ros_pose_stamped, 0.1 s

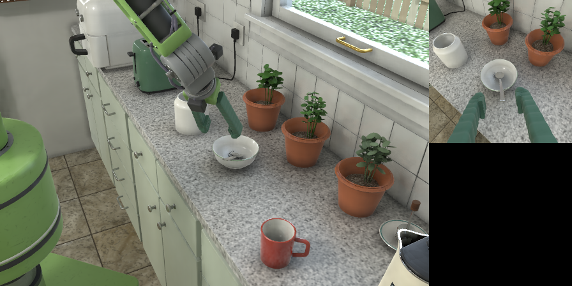R 366 -500 224, 61 -1 -79, -1 -100 0, 60. Camera -518 -779 768, 80 26 -54, 32 -95 1
pose: {position: {x: 0.3657, y: -0.5003, z: 0.2238}, orientation: {x: 0.946, y: -0.005, z: 0.324, w: 0.004}}
gripper: {position: 0.0602}

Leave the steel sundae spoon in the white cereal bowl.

pose: {position: {x: 0.3649, y: -0.5000, z: 0.2258}, orientation: {x: 0.945, y: -0.007, z: 0.328, w: 0.001}}
